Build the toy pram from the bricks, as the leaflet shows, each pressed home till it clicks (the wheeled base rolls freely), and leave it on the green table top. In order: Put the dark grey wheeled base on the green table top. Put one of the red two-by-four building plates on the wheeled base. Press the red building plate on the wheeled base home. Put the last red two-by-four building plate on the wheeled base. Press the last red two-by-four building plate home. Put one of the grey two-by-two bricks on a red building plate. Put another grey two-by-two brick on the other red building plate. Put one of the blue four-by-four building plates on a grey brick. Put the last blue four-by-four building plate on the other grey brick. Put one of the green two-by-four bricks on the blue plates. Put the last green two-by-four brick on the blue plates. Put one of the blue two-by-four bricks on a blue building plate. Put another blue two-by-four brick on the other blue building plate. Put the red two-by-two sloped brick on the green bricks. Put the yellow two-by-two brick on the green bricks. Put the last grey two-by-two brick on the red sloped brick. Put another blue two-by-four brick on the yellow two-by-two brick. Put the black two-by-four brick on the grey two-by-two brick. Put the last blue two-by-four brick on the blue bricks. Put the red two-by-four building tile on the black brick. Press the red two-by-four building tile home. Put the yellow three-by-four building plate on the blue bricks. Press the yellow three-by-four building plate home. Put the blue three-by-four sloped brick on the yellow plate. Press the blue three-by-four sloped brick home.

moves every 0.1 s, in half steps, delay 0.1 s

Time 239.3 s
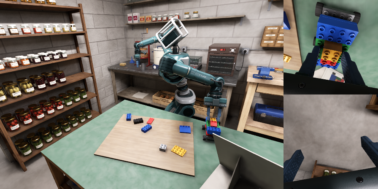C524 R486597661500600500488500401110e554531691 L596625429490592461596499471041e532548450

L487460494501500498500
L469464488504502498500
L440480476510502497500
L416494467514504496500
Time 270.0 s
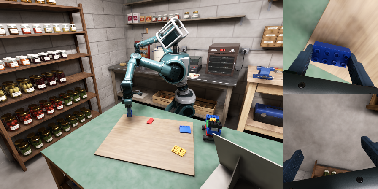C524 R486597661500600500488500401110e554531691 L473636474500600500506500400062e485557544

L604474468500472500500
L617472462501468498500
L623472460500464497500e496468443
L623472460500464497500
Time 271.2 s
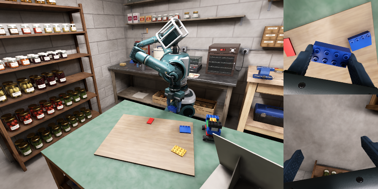C524 R486597661500600500488500401110e554531691 L547618451500600500570500429062e490540499

L626474457500464497500e566500384
L627480458500464497500
L626490457498466499500
L622496458498466499500
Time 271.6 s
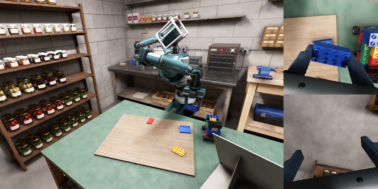C524 R486597661500600500488500401110e554531691 L573613443501600500586500449062e503539474

L611500463500470497500
L594504467500474497500
L563516478498482499500
L536528487498490499500
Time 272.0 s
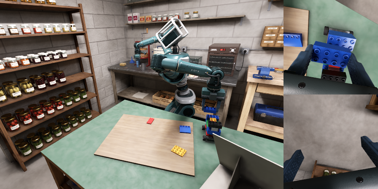C524 R486597661500600500488500401110e554531691 L594613436501600500594499467062e521545456

L515530494498496499500
L505526497
L500516500
hold
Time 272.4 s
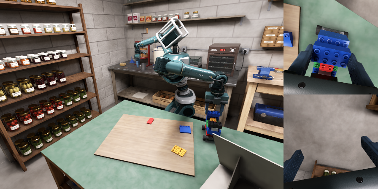C524 R486597661500600500488500401110e554531691 L597619435501600500595499470062e525549452

hold
L500500500
hold
L502502504
L504502508499500502500
L505504509
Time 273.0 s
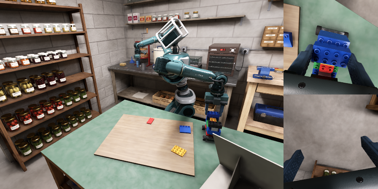C524 R486597661500600500488500401110e554531691 L597620435501600500595498470062e525549452

L505504507
L503504502
L502504501
L502506501
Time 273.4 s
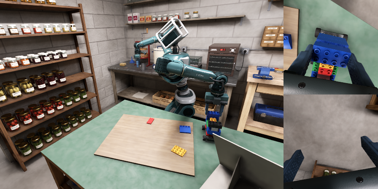C524 R486597661500600500488500401110e554531691 L598620436501600499595499470062e526549451

L503508500
hold
hold
hold
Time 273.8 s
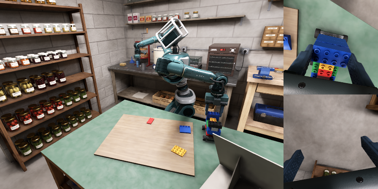C524 R486597661500600500488500401110e554531691 L598621437500600499595499470062e527549451

L500512500502498501500
L499522502
L499530502502500501500
L497534500
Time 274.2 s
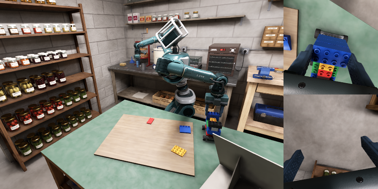C524 R486597662500600500488500401110e554531691 L599622437500600499595499470063e527550451

L497532500
hold
hold
hold
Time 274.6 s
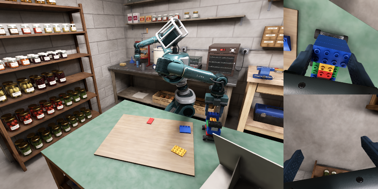C524 R486598662500600500488499401110e554531691 L599622437500600499595499470063e527550451

hold
L497516498
L498504496500500500510
L498502496
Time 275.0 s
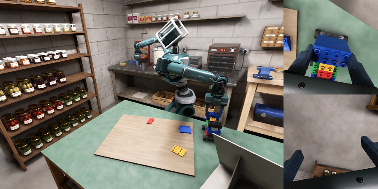C524 R486598662500600500488500401110e554531691 L599622437500600500595500470062e527550451

L500500500
hold
L500496500
L498482499
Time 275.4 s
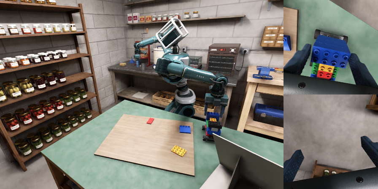C524 R486597661500600500488500401110e554531691 L599622437500600500595499470072e527550451

L497466500
L489456504500506500500
L473460509500516500500
L444472517500530500500
